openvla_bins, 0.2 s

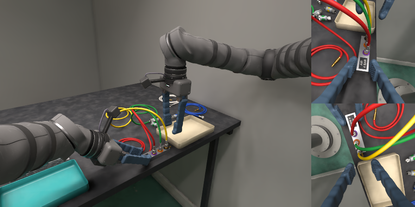R 54 71 614, -2 92 40, -52 -35 78, 38. L -42 159 573, 63 35 69, 61 32 -72, 27. Camera 396, 1 -92 -39

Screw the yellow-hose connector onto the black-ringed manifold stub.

126 101 119 128 128 128 78 128 128 128 128 128 128 35
